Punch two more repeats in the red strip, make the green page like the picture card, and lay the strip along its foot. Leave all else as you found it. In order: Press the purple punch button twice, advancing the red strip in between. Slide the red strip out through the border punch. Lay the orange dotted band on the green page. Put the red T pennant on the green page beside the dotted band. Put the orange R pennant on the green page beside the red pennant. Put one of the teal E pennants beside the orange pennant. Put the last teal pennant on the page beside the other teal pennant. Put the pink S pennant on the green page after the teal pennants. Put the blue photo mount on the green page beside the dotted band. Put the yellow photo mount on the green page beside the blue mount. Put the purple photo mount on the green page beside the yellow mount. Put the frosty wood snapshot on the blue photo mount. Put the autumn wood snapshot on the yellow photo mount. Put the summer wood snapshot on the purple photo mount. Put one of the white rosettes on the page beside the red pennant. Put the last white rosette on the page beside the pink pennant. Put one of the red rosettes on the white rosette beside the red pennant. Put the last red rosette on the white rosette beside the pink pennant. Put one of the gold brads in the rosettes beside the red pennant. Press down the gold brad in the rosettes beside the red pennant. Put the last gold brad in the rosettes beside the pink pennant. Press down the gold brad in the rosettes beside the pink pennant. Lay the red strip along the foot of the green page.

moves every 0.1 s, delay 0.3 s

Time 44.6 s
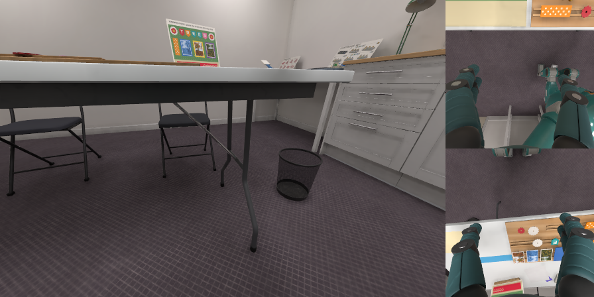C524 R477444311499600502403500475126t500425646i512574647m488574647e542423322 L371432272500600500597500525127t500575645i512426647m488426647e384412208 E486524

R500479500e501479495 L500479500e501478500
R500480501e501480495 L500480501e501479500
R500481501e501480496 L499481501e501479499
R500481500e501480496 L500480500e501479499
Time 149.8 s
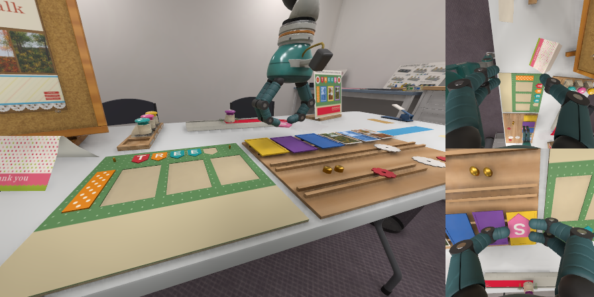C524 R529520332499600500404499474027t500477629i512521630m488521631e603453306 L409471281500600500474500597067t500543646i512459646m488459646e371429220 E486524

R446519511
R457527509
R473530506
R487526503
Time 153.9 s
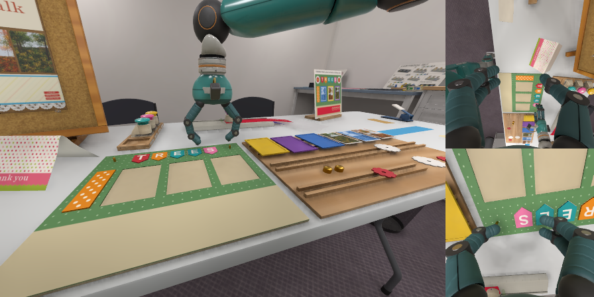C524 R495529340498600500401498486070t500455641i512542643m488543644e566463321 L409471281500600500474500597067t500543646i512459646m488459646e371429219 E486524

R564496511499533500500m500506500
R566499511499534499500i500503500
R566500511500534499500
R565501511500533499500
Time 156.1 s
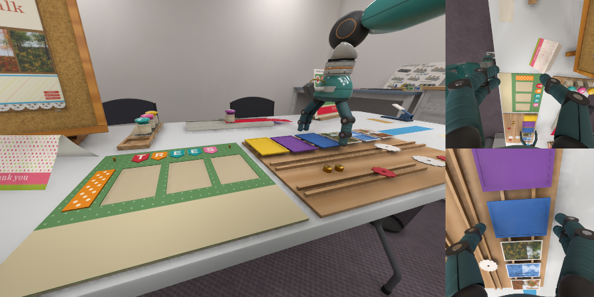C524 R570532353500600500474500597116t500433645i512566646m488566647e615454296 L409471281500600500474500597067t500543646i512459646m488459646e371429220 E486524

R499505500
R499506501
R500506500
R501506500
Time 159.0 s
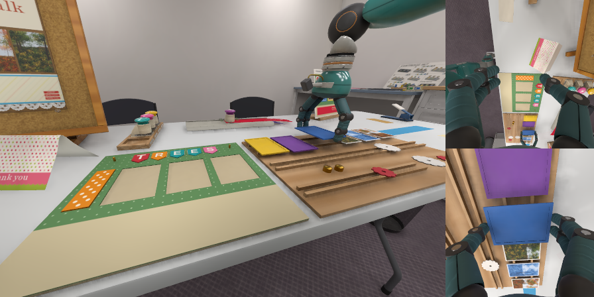C524 R566528351499600502474498597101t500440645i512558647m488559647e615453296 L409470281500600500474500597067t500543646i512459646m488459646e371429220 E486524

R440495475
R439498474499500500500
R440500474
R439500474e458503525
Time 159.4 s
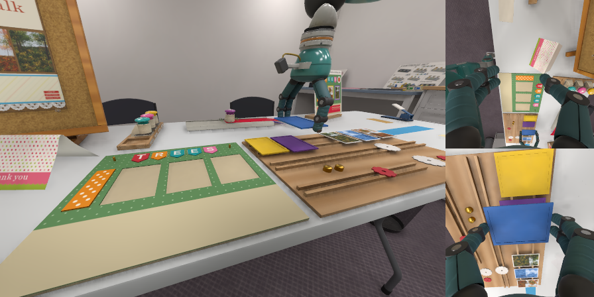C524 R545520342499600502474498597101t500440645i512558647m488559647e610451301 L409470281500600500474500597067t500543646i512459646m488459646e371429220 E486524

R439500474e451503524
R439500474e448502521
R439500474
R439500474
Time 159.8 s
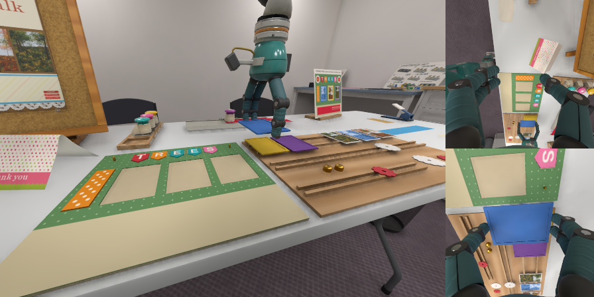C524 R518520331499600502474498597101t500440645i512558647m488559647e593453312 L409470281500600500474500597067t500543646i512459646m488459646e371429220 E486524

R440500474
R439502474e438503504
R441505475500500500500e438503499
R446512477e443507495
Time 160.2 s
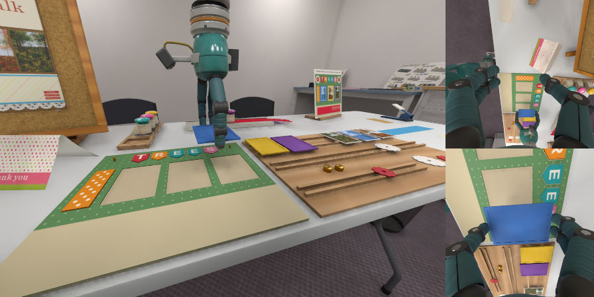C524 R492520319499600501474499597101t500440645i512558647m488559647e570455320 L409470281500600500474500597067t500543646i512459646m488459646e371429220 E486524

R455518481
R470522487
R484522493
R493518497
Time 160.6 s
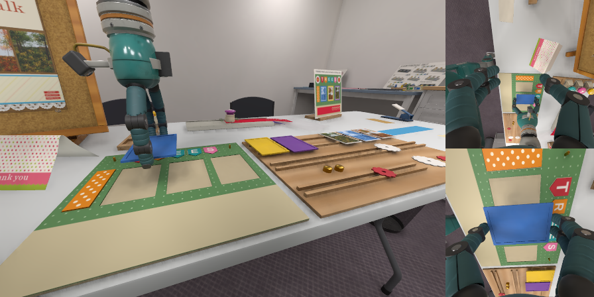C524 R467523309500600501474499597101t500440645i512558647m488559647e543457320 L409471281500600500474500597067t500543646i512459646m488459646e371429220 E486524

R498512499
R500508500
R500506500
hold
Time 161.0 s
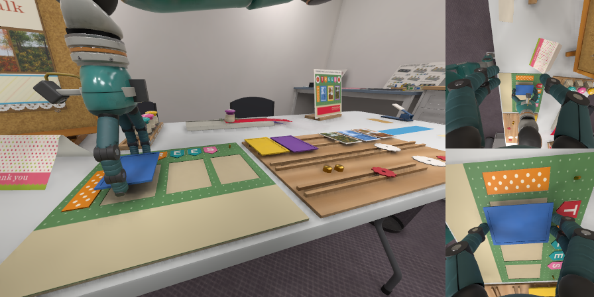C524 R460532306500600501474499597101t500440645i512558647m488559647e534462318 L409470281500600500474500597067t500543646i512459646m488459646e371429220 E486524

hold
hold
hold
hold
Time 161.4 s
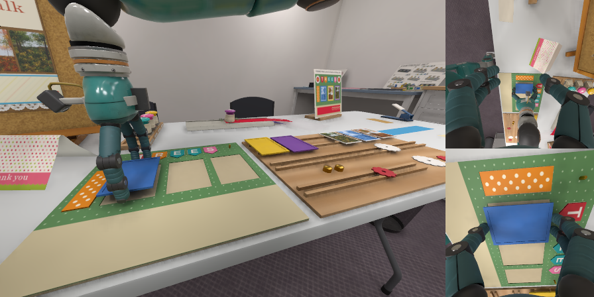C524 R460534306499600501474499597101t500440645i512558647m488559647e534464318 L409470281500600500474500597067t500543646i512459646m488459646e371429220 E486524

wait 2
R499502501
R499505501
R499506500499499500500
R500504500
R500501500500500500500
hold
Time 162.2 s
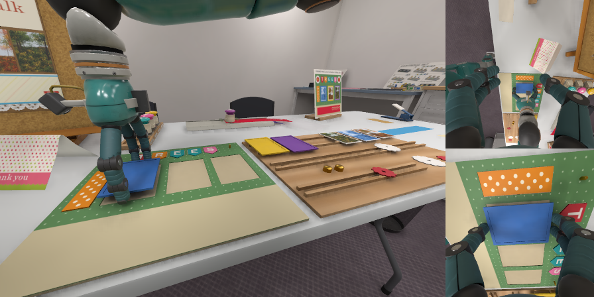C524 R460535306499600501474499597101t500440645i512558647m488559647e534465318 L409471281500600500474500597067t500543646i512459646m488459646e371429220 E486524

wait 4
R500500499500501500500
hold
hold
hold
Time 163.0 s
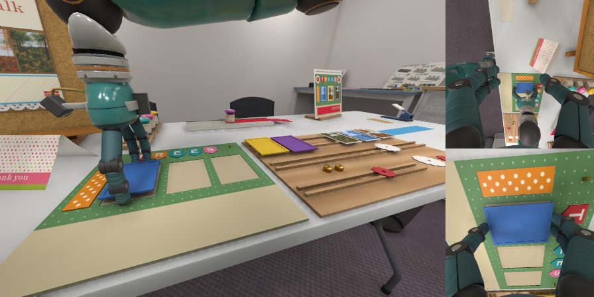C524 R460536306499600501474499596101t500440645i512558647m488559647e533465317 L409470281500600500474500597067t500543646i512459646m488459646e371429220 E486524

hold
hold
Rt500502500i500499500m500499500
Rt500499500i500500501m500500501
Rt500498500i500502500m500502500
Rt500497500i500503500m500503500
Rt500497500i500503500m500503500
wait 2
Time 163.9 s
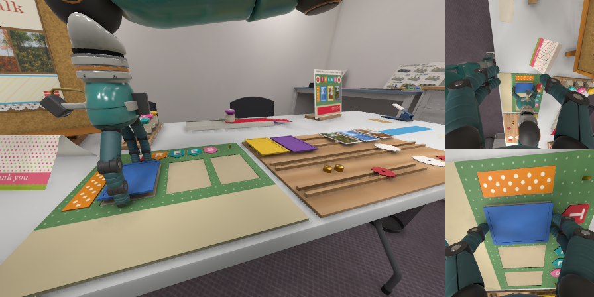C524 R460536306499600501474499597104t500439645i512560647m488560647e533465317 L409470281500600500474500597067t500543646i512459646m488459646e371429220 E486524

Rm500500499
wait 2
R501492500t500497500i500503499m500504500
R503482502
R514471508
R527466515e528476506
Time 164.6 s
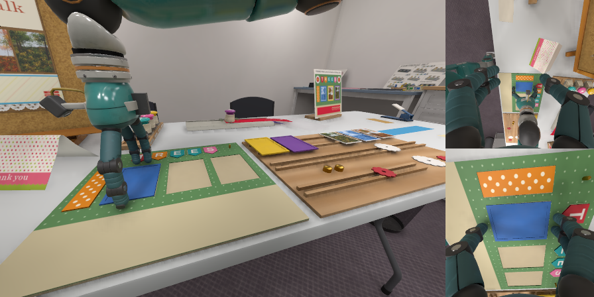C524 R460536306499600501474499597109t500436645i512563647m488562646e533465317 L409471281500600500474500597067t500543646i512459646m488459646e371429220 E486524

R541472522i500501500
R551483527
R556493530
R557497531
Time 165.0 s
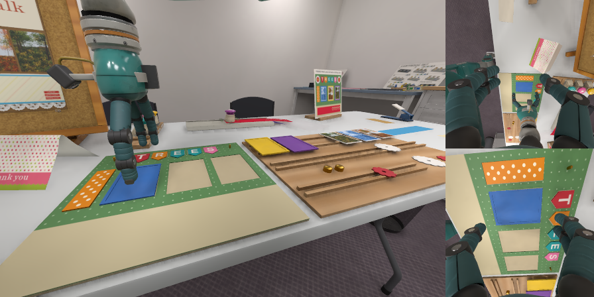C524 R466525309499600501474499597116t500433645i512565646m488566647e541459319 L409471281500600500474500597067t500543646i512459646m488459646e371429220 E486524

R556499530e554495494
R557500530
R557502530
R556505531
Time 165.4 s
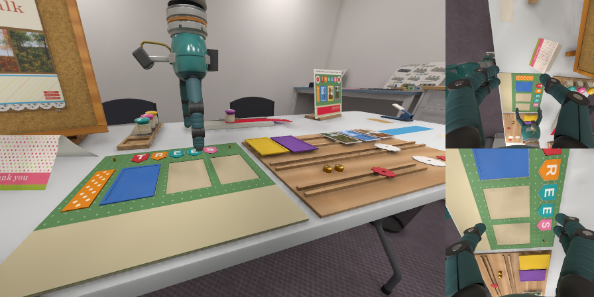C524 R489520322499600501474499597116t500433645i512566646m488566647e565456320 L409471281500600500474500597067t500543646i512459646m488459646e371429220 E486524

R552510529
R546516525e530503487
R532519516e519503491
R517518509
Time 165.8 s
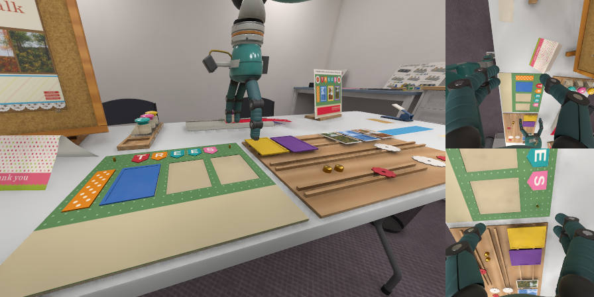C524 R514521335499600501474499597116t500433645i512566646m488566647e586455315 L409471281500600500474500597067t500543646i512459646m488459646e371429220 E486524

R506514504
R502511501
R500507500
R500504500
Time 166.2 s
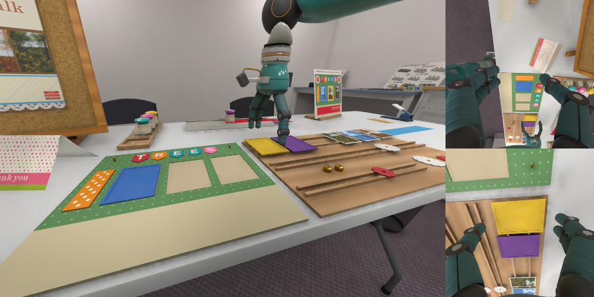C524 R528528343499600500474499597116t500433645i512566646m488566647e595457311 L409470281500600500474500597067t500543646i512459646m488459646e371429220 E486524

R499502500
hold
R500500500500499500500
hold
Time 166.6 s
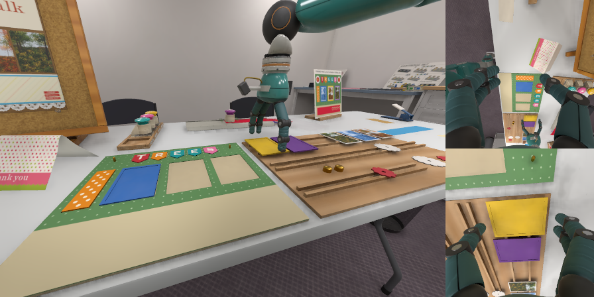C524 R529531343500600501474499597116t500433645i512566646m488566647e595459312 L409471281500600500474500597067t500543646i512459646m488459646e371429220 E486524

hold
hold
R499501499
R498503498501500500500
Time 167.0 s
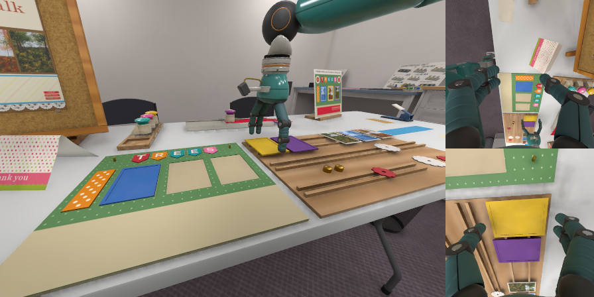C524 R529531343500600501473499596116t500433645i512566646m488566647e595459312 L409471281500600500474500597067t500543646i512459646m488459646e371429220 E486524

R498504497
R498504498
R499505499
R500506500
R501506500
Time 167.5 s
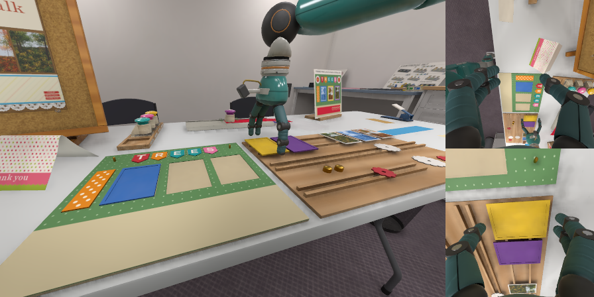C524 R528533342500600501473498596116t500433645i512566646m488566647e595459312 L409471281500600500474500597067t500543646i512459646m488459646e371429220 E486524

R501506500
R500506500
R500504500
R500500500
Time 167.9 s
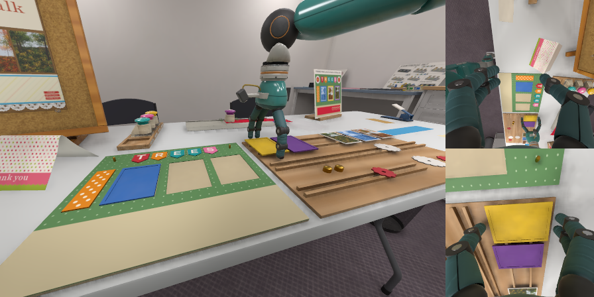C524 R528535342500600501473499596116t500433645i512566646m488566647e595460312 L409471281500600500474500597067t500543646i512459646m488459646e371429220 E486524

hold
Rt500501501
hold
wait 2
Rt500502500i500497500m500498500
